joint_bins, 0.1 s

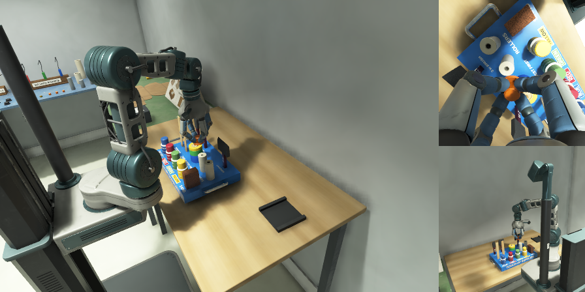R joints 50 -83 -3 116 1 67 -66, 420 33 187, 0 0 -100, -14 99 0, 18, tips 0 -18 156, 18 0 156, 0 19 157, -18 0 156. Torso joints 572. Base. Camera 133 -776 676, 35 77 -53, 88 -46 -8

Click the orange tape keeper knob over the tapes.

121 128 134 125 127 125 130 4 128 128 128 128 128 128 128 128 128 128 128 128 128 128 128 128
